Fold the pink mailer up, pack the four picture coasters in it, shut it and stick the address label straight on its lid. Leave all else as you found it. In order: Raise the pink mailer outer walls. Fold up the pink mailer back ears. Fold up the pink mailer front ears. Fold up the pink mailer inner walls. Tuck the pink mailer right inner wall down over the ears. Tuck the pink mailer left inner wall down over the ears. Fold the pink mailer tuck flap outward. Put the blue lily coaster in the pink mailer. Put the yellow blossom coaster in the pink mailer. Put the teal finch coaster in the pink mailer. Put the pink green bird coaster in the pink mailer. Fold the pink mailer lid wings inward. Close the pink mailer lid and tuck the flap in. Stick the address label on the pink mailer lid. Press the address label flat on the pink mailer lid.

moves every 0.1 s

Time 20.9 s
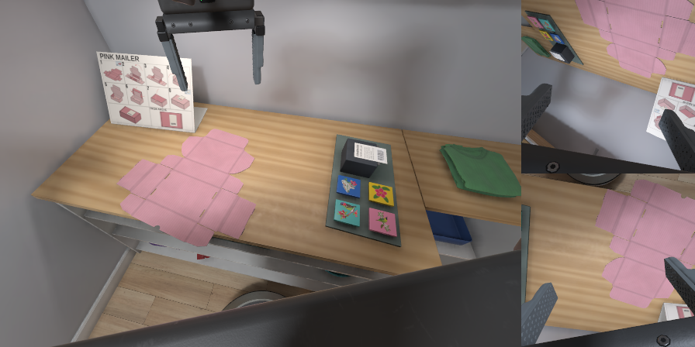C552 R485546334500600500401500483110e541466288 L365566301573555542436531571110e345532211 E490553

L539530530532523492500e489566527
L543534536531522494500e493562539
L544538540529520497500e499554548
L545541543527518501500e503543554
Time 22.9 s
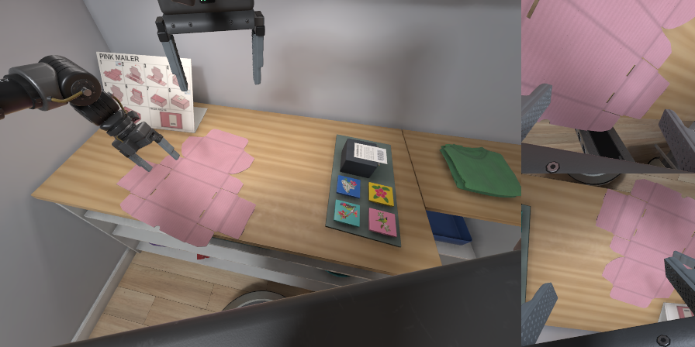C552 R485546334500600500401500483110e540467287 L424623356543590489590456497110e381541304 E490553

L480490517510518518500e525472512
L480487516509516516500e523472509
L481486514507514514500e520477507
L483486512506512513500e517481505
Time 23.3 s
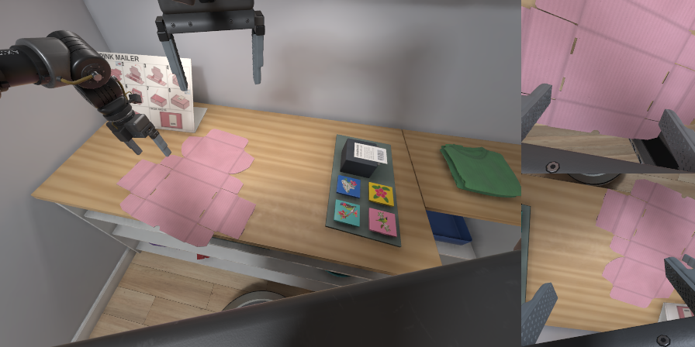C552 R485546334500600500401500483110e540466287 L416618363520598494593479471110e390530308 E490553

L486488510504510511500e515485504
L489490508503507508500
L493493505502504505500
L497497502501502502500
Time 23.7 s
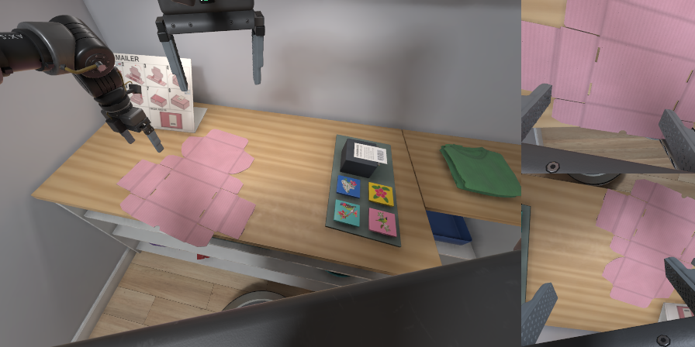C552 R485546334500600500401500483110e540467287 L411614366507600497592492460110e395525309 E490553

L499499501
hold
hold
hold
hold
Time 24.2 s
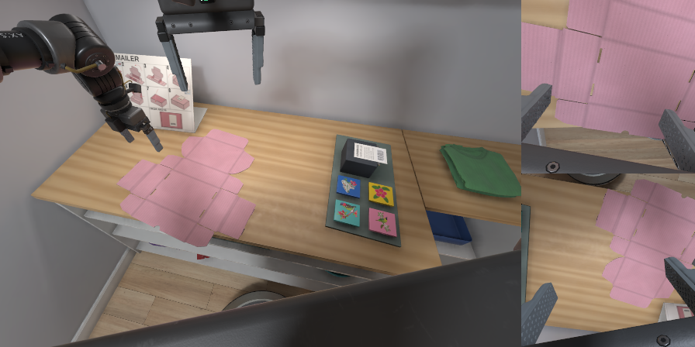C552 R485546334500600500401500483110e540467287 L411614366507600497591493460110e395525309 E490553

R497514502500514500497
R494529504500530500492
R491544506500545500500e498523540
R490551508500553500492e497530548
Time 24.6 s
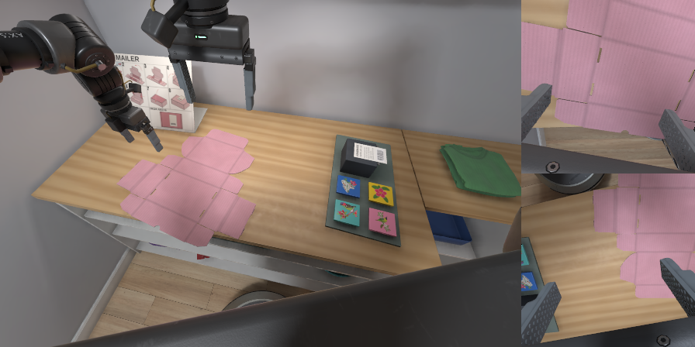C552 R482559336500600500404500528097e539471296 L411614366507600497591493460110e395525309 E490553

R490555509500557500500e494534546
R490556508500559500495
R490555507501558500500
R489555506501558500496
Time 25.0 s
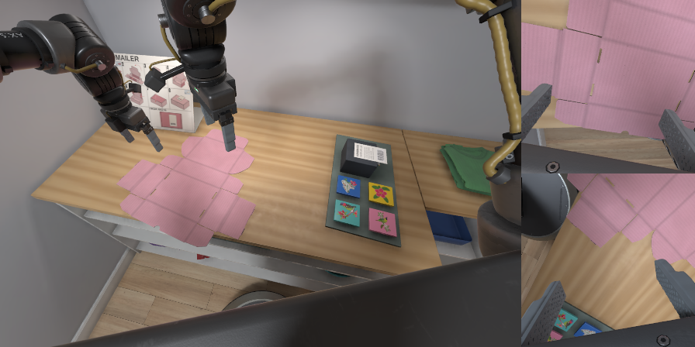C552 R478581339500600500455500589088e536486313 L411614366507600497591493460110e395525309 E490553

R489554507500556500500
R490552507500554501495
R490551507501553501500
R490550507501554500495 L500502500500500501491
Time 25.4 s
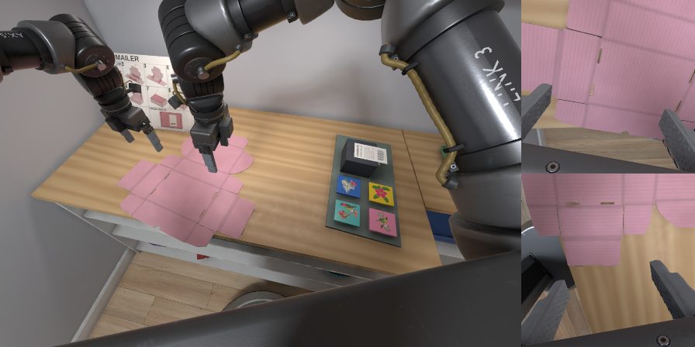C552 R474603342500600500529500596078e531504325 L411614366507600497591493460110e395525309 E490553

R490551507500555501500 L499514502e501513504
R489554507500558502495 L498529505500500500476e501526507
R488556508499558502500 L496543508
R488556508499558503495e490554511 L496550510500500500478
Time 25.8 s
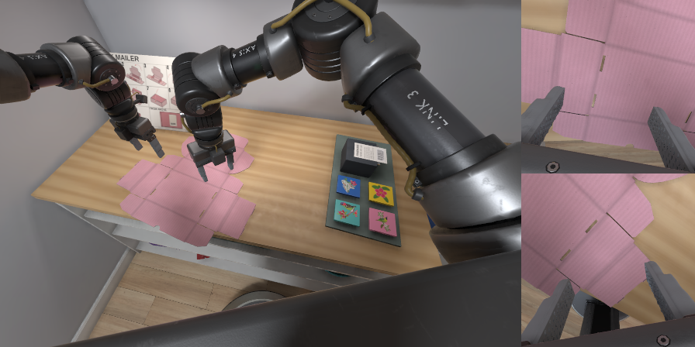C552 R469625345498600499589502545068e526526333 L410627369507600497591493460079e396533312 E490553

R489555508500558503500 L495554511
R490554507500557503497 L496553510500500501492e517546512
R491547506500549503500 L496543507e516540508
R492538505500540503500 L498533506
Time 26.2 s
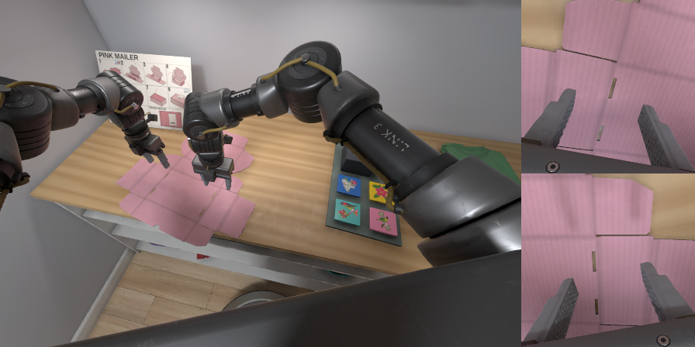C552 R465645347494600502596506473065e523547335 L408646372506600496591493460065e403550316 E490553

R495520504500524502500 L498516504
L500507500501500500500
hold
hold
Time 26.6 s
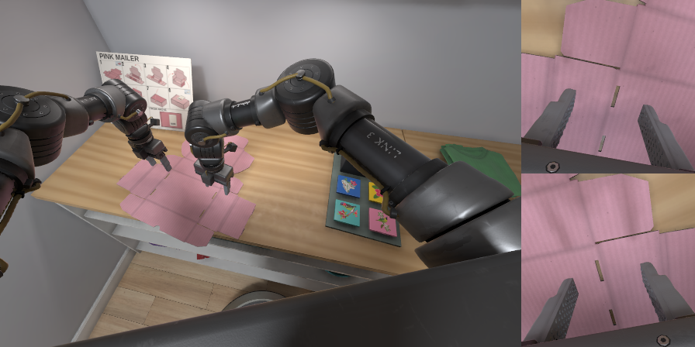C552 R464649348493600502591507459065e523553335 L408649373506600497591494460065e404554317 E490553

hold
R501511500 L500511501
R501522500 L501521501500501500500
R501524499 L501524500
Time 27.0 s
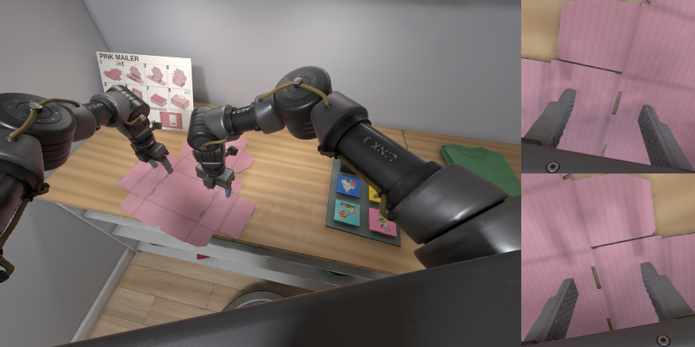C552 R464655348494600502591507460065e522556335 L409654373506600497591493459065e406558317 E490553

R499517500 L501517501
R500511500 L500511500
R500507500 L501508500
R500504500 L500504500
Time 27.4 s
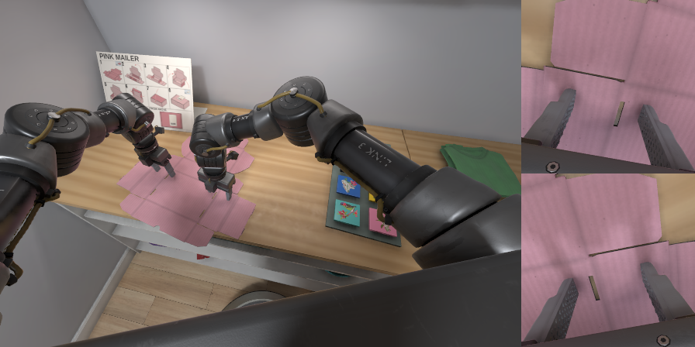C552 R464659348494600502591507460065e521560334 L408659373506600497591494459065e408562317 E490553

hold
R500501500500501500500
hold
hold
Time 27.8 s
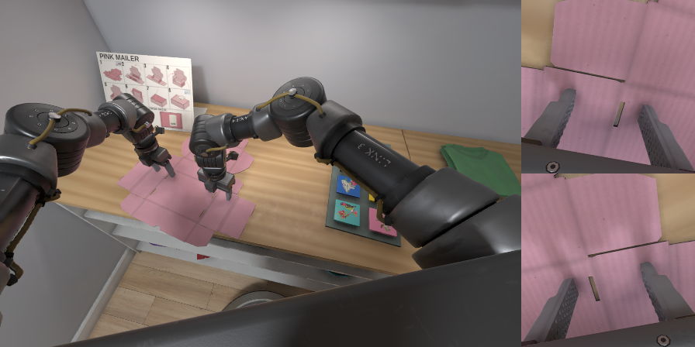C552 R464659348494600503591507459065e521560334 L408659373505600498591494459065e408562317 E490553

R503502500500499500500 L502502499500499499500
R506503501500498500500 L505504497500498499500
R513504503500496500500 L510504493499496499500
R519504505500494500500 L514504490499494499500
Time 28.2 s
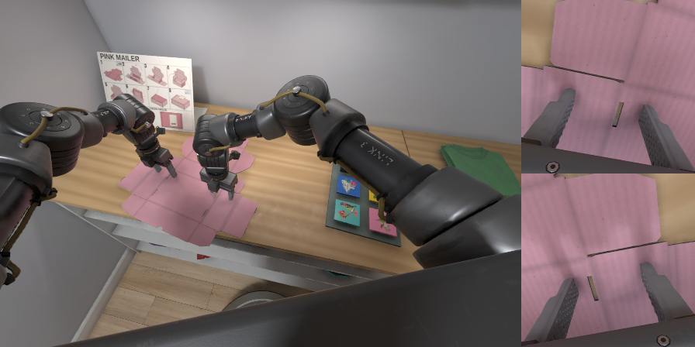C552 R467659349494600502593506463064e523560335 L411659373505600498593495463066e407562318 E490553

R526504508500492501500 L520504488499491499500
R531504510500490501500 L524504487499490499500
R534504512500489500500 L527504486499489498500
R533504513500488500500e526494510 L527504487499489498500
